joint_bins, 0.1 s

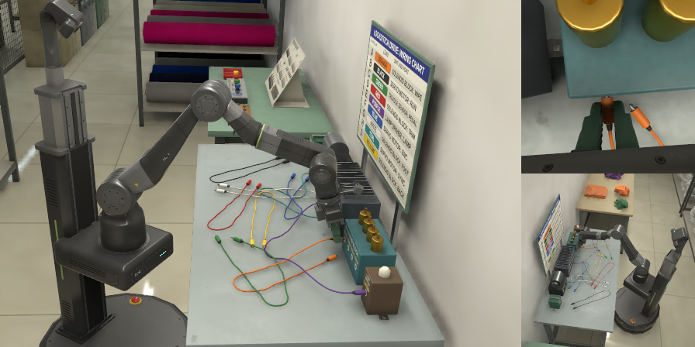R joints -20 48 58 4 58 -14, 717 181 53, 23 15 -96, 54 -84 0, 11. Torso joints 296. Base. Camera 1138 -1179 921, -40 81 -43, 88 47 5

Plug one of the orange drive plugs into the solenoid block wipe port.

128 130 125 128 129 128 1 128 128 128 128
